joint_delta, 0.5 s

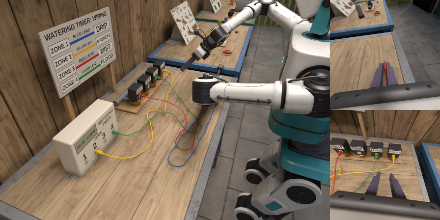R joints 113 40 -122 107 -119 55 80, 604 -191 142, 63 0 -78, 0 -100 0, 34. L joints 80 5 -109 87 -102 22 4, 418 -221 18, 8 -74 -67, -99 -11 0, 12. Torso joints 355. Base. Camera 187 876 691, 36 -72 -59, -89 -45 -1

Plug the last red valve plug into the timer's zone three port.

L524545561607311599752488
